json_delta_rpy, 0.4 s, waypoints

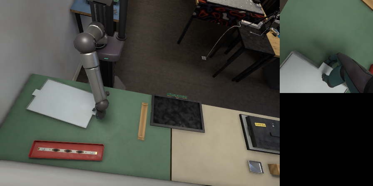R 515 95 884, -8 -73 -68, 10 67 -74, 19, tips 14 33 123, 25 68 125, 6 66 125, -10 42 58, -21 40 53. Base. Camera 852 314 1922, -48 7 -87, -16 97 16

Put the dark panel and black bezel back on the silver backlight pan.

{"arm": {"position": {"x": 3.8, "y": 21.2, "z": 1.5}, "rotation": {"roll": 0.1, "pitch": 0.0, "yaw": 0.1}, "grip": 0.23, "thumb": {"thumb_x": 0.7, "thumb_y": -4.1, "thumb_z": 1.6}, "index": {"index_x": -1.1, "index_y": -2.7, "index_z": 0.2}, "middle": {"middle_x": 0.3, "middle_y": -0.8, "middle_z": -0.1}, "ring": {"ring_x": 0.0, "ring_y": -0.8, "ring_z": 6.1}, "little": {"little_x": 0.4, "little_y": -0.4, "little_z": 3.6}}, "base": {"forward": 0.3, "left": -0.3, "turn_left": 0.0}}
